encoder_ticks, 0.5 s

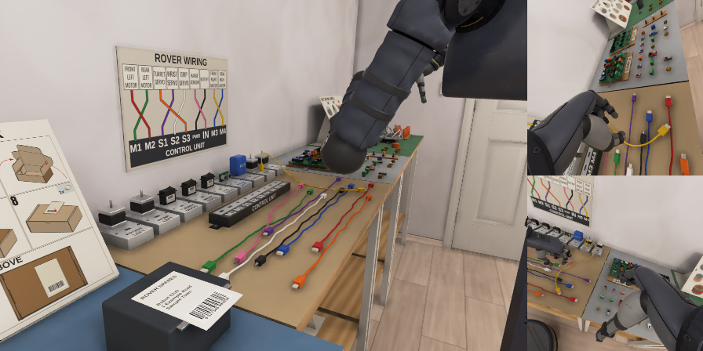R joints 86 82 -91 117 99 -46 13, 466 -275 289, -13 31 -94, 92 39 0, 96, tips 15 -12 123, 21 106 124, 4 106 125, -13 107 122, -28 104 102. L joints 23 13 -46 115 8 -86 26, 467 1 143, 4 3 -100, -90 43 -3, 15, tips 15 -26 124, 15 -69 126, 6 -43 74, -10 -41 66, -21 -39 59. Torso joints 812. Base. Camera -299 825 335, 80 -54 -25, -55 -83 2
3030,2983,1015,3375,3177,1523,2198,96,15,-12,123,21,106,124,4,106,125,-13,107,122,-28,104,102,2309,2192,1525,3353,2141,1068,2339,15,15,-26,124,15,-69,126,6,-43,74,-10,-41,66,-21,-39,59,812,0,0,2048

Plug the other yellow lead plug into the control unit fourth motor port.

3031,2982,1015,3375,3177,1523,2198,96,15,-12,123,21,106,124,4,106,125,-13,107,122,-28,104,102,2163,2190,1525,3291,2090,1244,2465,16,15,-26,124,15,-68,126,6,-43,74,-10,-41,66,-21,-39,59,812,0,0,2048
